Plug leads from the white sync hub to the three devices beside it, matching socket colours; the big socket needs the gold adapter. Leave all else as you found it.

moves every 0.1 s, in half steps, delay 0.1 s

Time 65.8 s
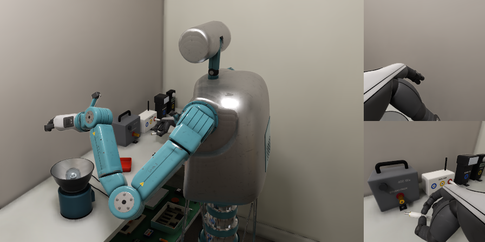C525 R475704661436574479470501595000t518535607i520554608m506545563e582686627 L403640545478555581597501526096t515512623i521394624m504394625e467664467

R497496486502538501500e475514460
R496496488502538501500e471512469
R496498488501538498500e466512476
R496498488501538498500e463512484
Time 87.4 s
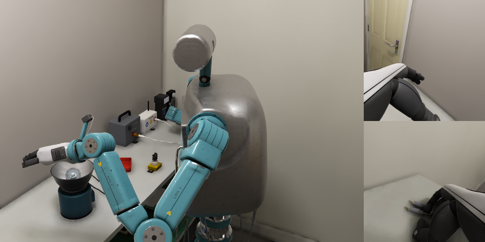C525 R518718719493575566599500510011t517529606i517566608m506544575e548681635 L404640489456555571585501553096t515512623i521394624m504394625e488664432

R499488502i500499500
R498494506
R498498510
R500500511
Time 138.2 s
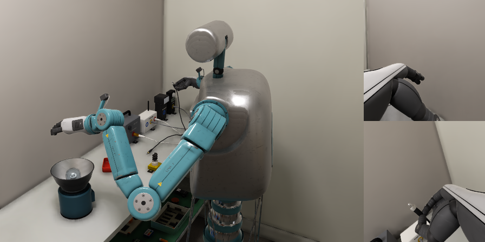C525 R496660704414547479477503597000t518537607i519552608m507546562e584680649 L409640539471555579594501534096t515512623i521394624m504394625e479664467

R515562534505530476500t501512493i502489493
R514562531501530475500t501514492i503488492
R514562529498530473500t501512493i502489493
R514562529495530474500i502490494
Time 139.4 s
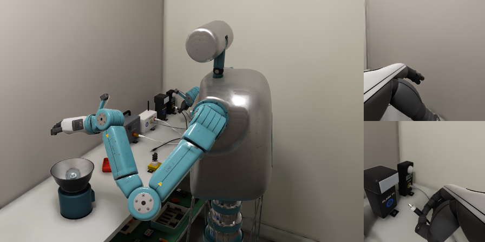C525 R505701723452585522543501590000t518537607i519552608m507546562e566689644 L410640539471555579594501534096t515512623i521394624m504394625e479664467

R504552512491530484500
R501546509491528486500t501510495i502492495
R500538506493520491500
R500532504498510495500
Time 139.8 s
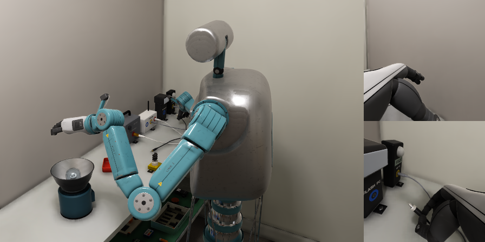C525 R506712726468592524562501578000t518537607i519552608m507546562e556690645 L410640539471555579594501534096t515512623i521394624m504394625e480664466

R502528501
R500526500
R500518500
hold
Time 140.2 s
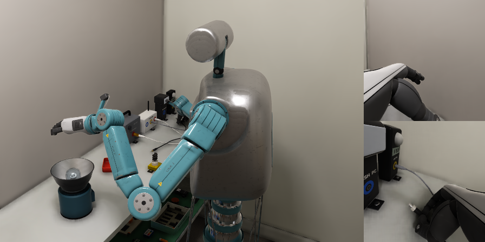C525 R506719727471593525566500575000t518537607i519552608m507546562e554690644 L410640539471555579594501534096t515512623i521394624m504394625e480664467

hold
hold
Rt500508495i501493496m500499501
Rt500502497i500501498m500500502
Rt499495500i499510500m500497507
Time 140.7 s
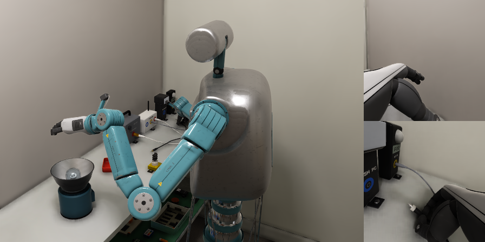C525 R506719727471593525566500575000t518537607i519552608m507545563e554690644 L410640539471555579594501534096t515512623i521394624m504394625e480664467

Rt499492500i498512500m499499510
Rt499491501i498511501
Rt500495500i499505500
Rm500500502
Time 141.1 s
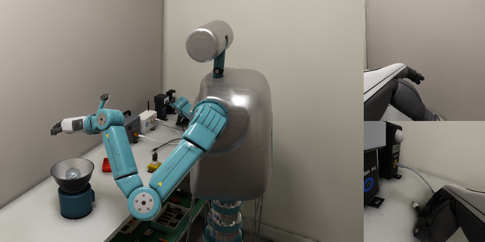C525 R506719727471593525566500575008t517531607i518564608m506543572e554690644 L410640539471555579594501534096t515512623i521394624m504394625e480664467

hold
hold
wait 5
R500484500
R501472498500502500500
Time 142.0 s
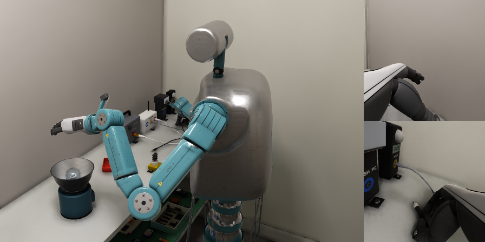C525 R506719727471593525566500575011t518529606i517565608m506543574e554690644 L410640539471555579594501534096t515512623i521394624m504394625e480664466

R502472494505508504500
R505480493510514508500e502504488
R506488490515518512500e514504486
R507492488518522514500e520502486
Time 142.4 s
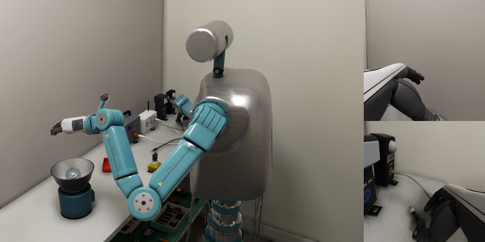C525 R507714726470590531571500571011t518529606i517565608m506543574e554691643 L410640539471555579594501534096t515512623i521394624m504394625e480664466

R508494486520526514500e520500486
R506494485520526514500e517500489
R506494485518524514500e516500493
R505496487516520513500e516500498
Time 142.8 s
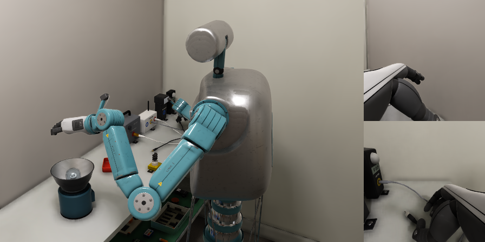C525 R508712724468581549582499557011t518529606i517565608m506543574e558691641 L410640539471555579594501534096t515512623i521394624m504394625e480664466

R504496491512516509500e512498502
R502498494508510507500e507498503
hold
R502500501502502501500
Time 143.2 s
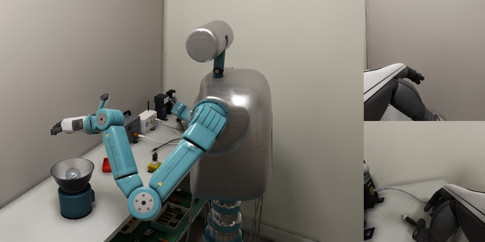C525 R509711722468574559588500548011t518529606i517565608m506543574e560691641 L410640539471555579594501534096t515512623i521394624m504394625e480664466

hold
hold
R497504503498504499500
R495510507498508499500
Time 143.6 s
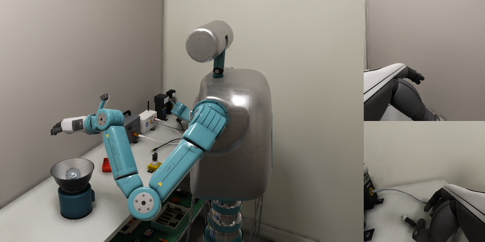C525 R509711722468574559588500547011t518529606i517565608m506543574e560691641 L410640539471555579594501534096t515512623i521394624m504394625e480664466

R491516512500516500500
R489520517500522500500
R489520517500524500500
R490518515500520500500
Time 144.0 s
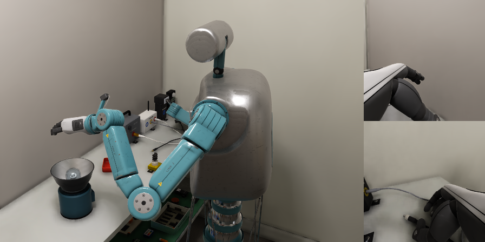C525 R507715725476574562593500536011t518529606i517565608m506543574e553691642 L410640539471555579594501534096t515512623i521394624m504394625e480664466

R494516510500514500500
R496514509500508500500
R498516506
R499516504
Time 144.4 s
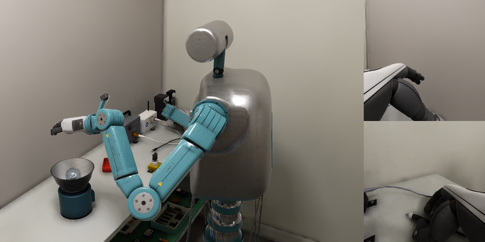C525 R506718728482574564596500527011t518529606i517565608m506543574e546691643 L410640539471555579594501534096t515512623i521394624m504394625e480664466

hold
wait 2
R500504500t500505500i501496501
hold
Ri501496500
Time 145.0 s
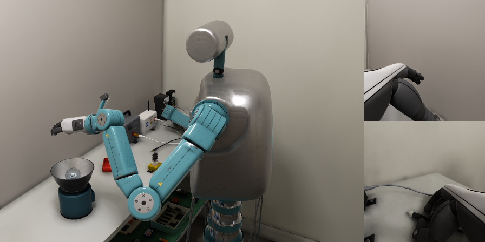C525 R506719728482574564596500527010t518529606i518564607m506543574e546690644 L410640539471555579594501534096t515512623i521394624m504394625e480664466

Ri500495500
R498504499i500495500
Rt499501500i500495500
Rt499502500i500495500
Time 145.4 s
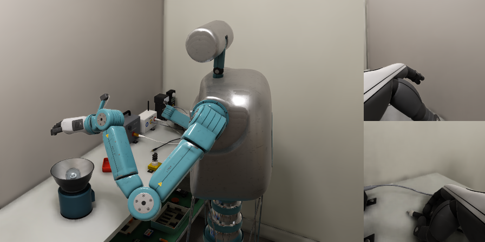C525 R506719728482574564596500527002t518534606i519559608m506543574e545690644 L410640539471555579594501534096t515512623i521394624m504394625e480664466

Rt499503500i500495500
Rt499503500i500496500
Rt500502499i501497499
Rt501510494i502490494m500500498
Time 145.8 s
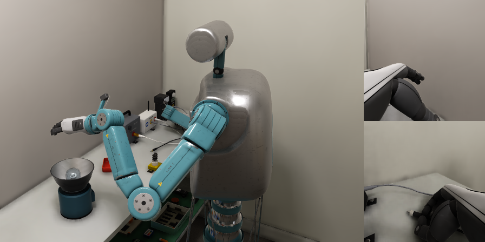C525 R506719728482574565596500527000t518535607i519555608m506543574e545690644 L410640539471555579594501534096t515512623i521394624m504394625e480664466

Rt502517490i504484489m500500497
Rt502519489i504483488m500500497
Rt502519488m500500497
Rm500500497
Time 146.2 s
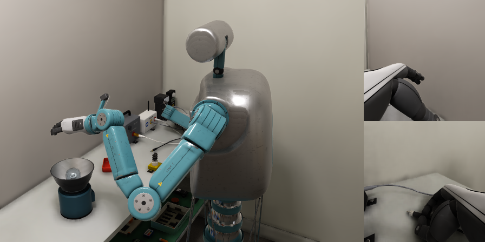C525 R506719728482574565596500527000t518535607i519554608m506543571e545690644 L410640539471555579594501534096t515512623i521394624m504394625e480664466

Ri504482488m500500497
Rm500500497
R500500500
R499490502m500500497
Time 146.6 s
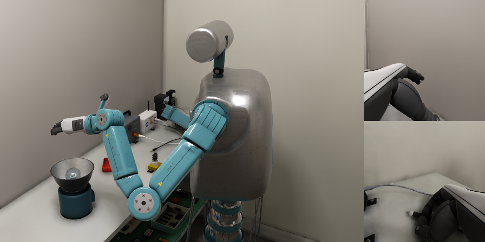C525 R506719728482574565596500527000t518535607i519554609m506543568e545690644 L410640539471555579594501534096t515512623i521394624m504394625e480664466

R498484506500496500500e509498510
R496484509500488500500t502515491i503486490m500500497
R494492515500478500500t501511494i502489492m500500497
R491494522500470500500t501509495i502491493m500501498
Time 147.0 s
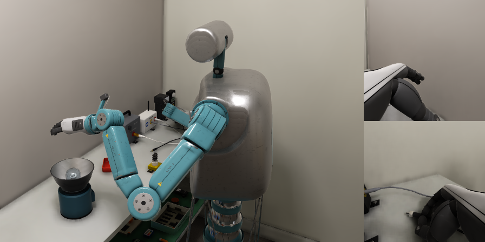C525 R506717729479574564595500530000t518536607i519554609m506544565e547690645 L410640539471555579594501534096t515512623i521394624m504394625e480664466

R488492525500466500500
R488490521500466500500m500501500
R488488515500464500500
R489488506500464500500
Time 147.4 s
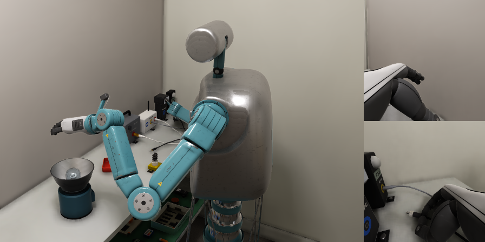C525 R503715733466575557586500552000t517535607i519554608m506544563e554689648 L410640539471555579594501534096t515512623i521394624m504394625e480664466

R490486503500464500500e552486516
R489484502500464500500e553484518
R489484502500464500500e548482519
R489484500500464500500e547480518
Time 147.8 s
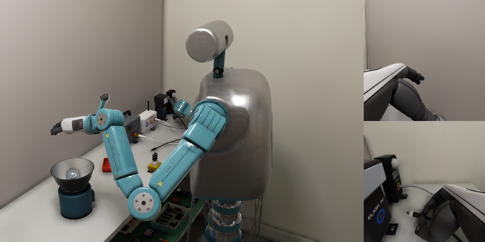C525 R500712734452575546569500572000t517535607i519554608m506545563e564687651 L410640539471555579594501534096t515512623i521394624m504394625e480664466

R490486498500466500500e542478519
R489488500500470500500e535480520
R485494505500480500500e516486519
R477500510
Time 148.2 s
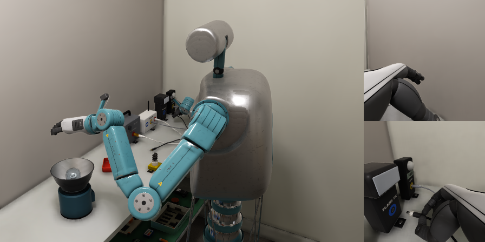C525 R497709733443575533550500587000t517535607i519554608m506545563e573682655 L410640539471555579594501534096t515512623i521394624m504394625e480664466

R477502510
hold
hold
hold
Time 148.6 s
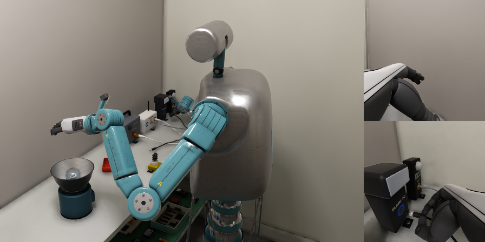C525 R493709735441575531546500589000t517535607i519554608m506545563e571682658 L409640539471555579594501534096t515512623i521394624m504394625e480664467

R500500500
R497500501
R492500505498502499500
R486500509497502497500
R486498509497502497500
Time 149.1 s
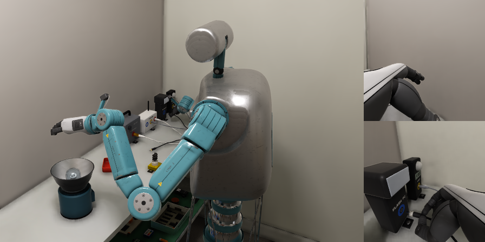C525 R492709735442575531547500588000t517535607i519554608m506545563e570682658 L410640539471555579594501534096t515512623i521394624m504394625e480664467

R489500506
R492500505
R492500505
hold
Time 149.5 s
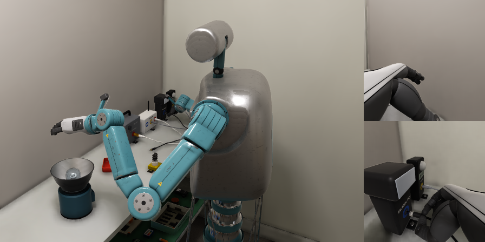C525 R490709737443577530548501588000t517535607i519554608m506545563e566682660 L410640539471555579594501534096t515512623i521394624m504394625e480664467

Rt502510494
Rt502512493i502489493
Rt503514492i503487492
R496500500t503517490i503485490
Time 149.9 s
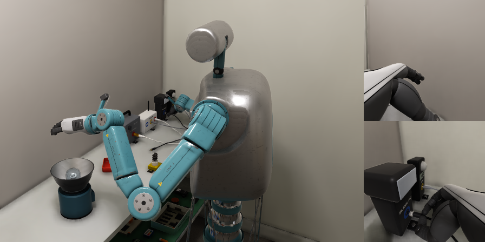C525 R490709737443577530548500588000t517535607i519554608m506545563e566682660 L410640539471555579594501534096t515512623i521394624m504394625e480664467

R491498501t503518488i503483488
R488498504t503517490i503485490
R485498505t503518489i504484489
R483498506t503519488i504483487
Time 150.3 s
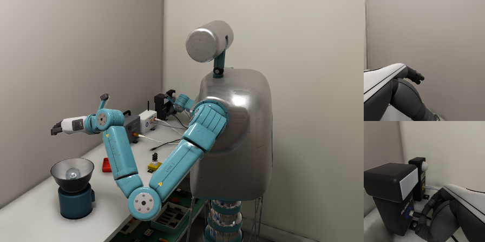C525 R489709737443577530548501588000t517535607i519554608m506545563e565682661 L410640539471555579594501534096t515512623i521394624m504394625e480664467

R481498505
R478496507
hold
hold
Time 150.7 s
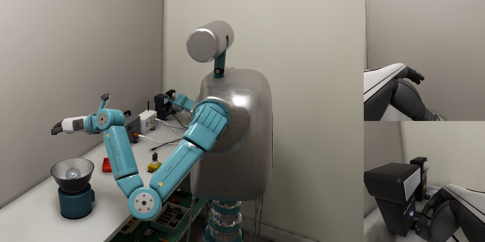C525 R488709738444577531548501588000t517536606i519555608m506545563e563682661 L410640539471555579594501534096t515512623i521394624m504394625e480664467

R481496505
hold
R481496505t503514492i503486491
R488498504t501505498i501495498
R493498502t500499500i500501500
R498500499t500498500e505496504
